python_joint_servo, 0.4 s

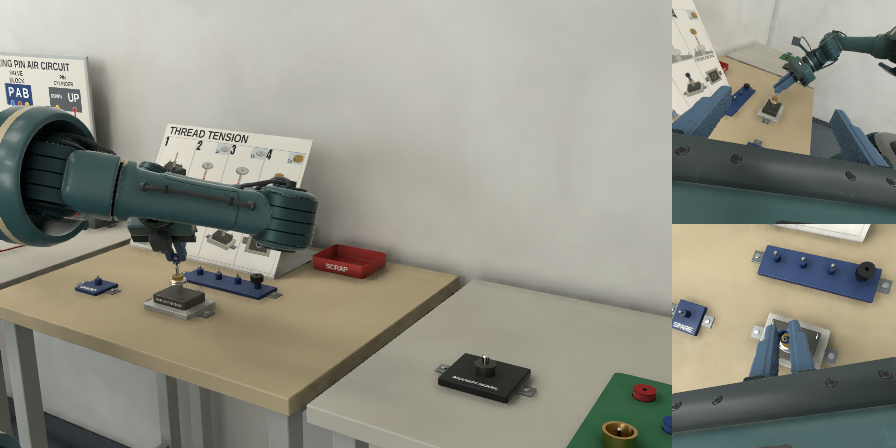R joints 63 59 -78 135 -142 72 63, 436 -165 107, 61 17 -78, 28 -96 1, 12. L joints 29 36 -8 94 -57 84 -59, 456 165 242, -3 -100 -7, -100 2 6, 110. Torso joints 418. Base. Camera -757 -913 574, 90 33 -29, 34 -94 -1
right.servo_j([1.104, 1.026, -1.365, 2.354, -2.481, 1.262, 1.104])
right.gripper.move(0.012)
left.servo_j([0.511, 0.630, -0.146, 1.644, -0.994, 1.468, -1.022])
left.gripper.move(0.110)
torso.move(0.418)
base.move(0.000, 0.000, 0.000)

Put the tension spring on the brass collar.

right.servo_j([1.063, 1.021, -1.383, 2.336, -2.536, 1.234, 1.113])
right.gripper.move(0.000)
